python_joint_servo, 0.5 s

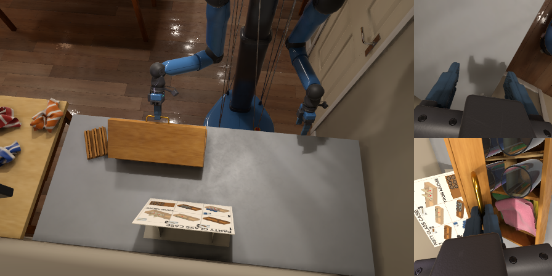R joints 53 -5 117 34 -82 42, 427 -465 1046, 71 -1 -71, -71 0 -71, 8. L joints 13 -22 124 5 -81 -93, 378 263 962, 38 0 -93, -91 -16 -37, 70. Torso joints 825. Base. Camera 1024 -166 2255, -39 -4 -92, -9 100 0
right.servo_j([0.919, -0.094, 2.034, 0.598, -1.422, 0.728])
right.gripper.move(0.008)
left.servo_j([0.224, -0.377, 2.161, 0.089, -1.406, -1.631])
left.gripper.move(0.070)
torso.move(0.825)
base.move(0.000, 0.000, 0.000)

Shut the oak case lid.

right.servo_j([0.988, -0.153, 1.995, 0.656, -1.370, 0.612])
right.gripper.move(0.007)
left.servo_j([0.225, -0.378, 2.161, 0.090, -1.405, -1.632])
